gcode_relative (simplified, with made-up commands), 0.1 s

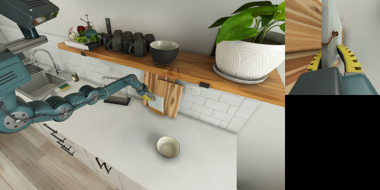R 591 -370 185, 29 -55 -79, -92 8 -39, 29. Base. Camera -181 -513 843, 75 20 -63, 25 -97 -1

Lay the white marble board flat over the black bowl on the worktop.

G91 G1 X-1.7 Y-1.0 Z0.9 A-0.1 B0.6 C-0.9 S27.6
